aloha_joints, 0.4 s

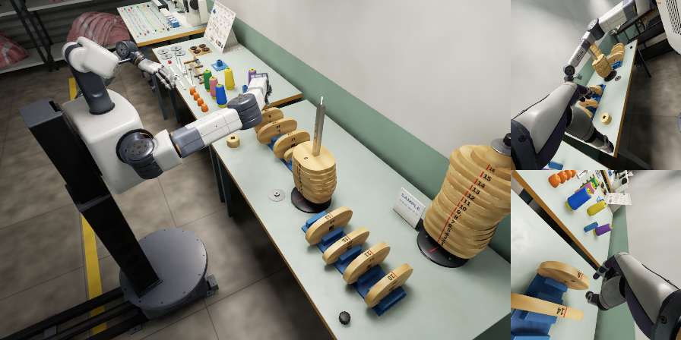R joints 101 17 -112 65 103 -32 -28, 741 -22 209, 40 -11 -91, 38 92 5, 17, tips 15 25 124, 15 69 125, 6 44 74, -10 40 66, -22 39 59. L joints 7 68 26 130 121 -78 -26, 355 251 334, 12 -32 -94, -32 88 -34, 96, tips 15 12 123, 21 -106 124, 4 -106 125, -13 -107 122, -28 -104 102. Torso joints 593. Base. Camera -110 -998 998, 44 58 -69, 76 -65 -6
[0.120, 1.193, 0.454, 2.262, 2.112, -1.364, -0.446, 1.00, 0.015, 0.012, 0.123, 0.021, -0.106, 0.124, 0.004, -0.106, 0.125, -0.013, -0.107, 0.122, -0.028, -0.104, 0.102, 1.758, 0.294, -1.952, 1.129, 1.790, -0.562, -0.490, 0.17, 0.015, 0.025, 0.124, 0.015, 0.069, 0.125, 0.006, 0.044, 0.074, -0.010, 0.040, 0.066, -0.022, 0.039, 0.059, 0.593, 0.000, 0.000, 0.000]

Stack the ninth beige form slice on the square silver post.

[0.121, 1.194, 0.453, 2.264, 2.112, -1.363, -0.444, 1.00, 0.015, 0.012, 0.123, 0.021, -0.106, 0.124, 0.004, -0.106, 0.125, -0.013, -0.107, 0.122, -0.028, -0.104, 0.102, 1.564, 0.095, -1.722, 0.662, 2.002, -0.794, -1.031, 0.17, 0.015, 0.024, 0.124, 0.015, 0.069, 0.125, 0.006, 0.044, 0.074, -0.010, 0.041, 0.066, -0.021, 0.039, 0.059, 0.593, 0.000, 0.000, 0.000]
